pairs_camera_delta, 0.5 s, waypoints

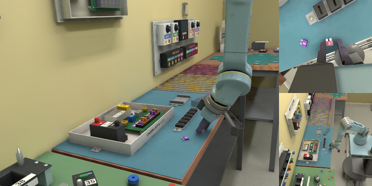R 187 109 792, -32 76 56, 68 -24 70, 28. Base. Camera 342, -6 -96 -27

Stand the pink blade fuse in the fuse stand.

position x=+0 y=+0 z=+0 rotation rx=+0.0 ry=+0.5 rz=+0.1 grip=-28 | base forward=+0 left=-1 turn_left=+0.0
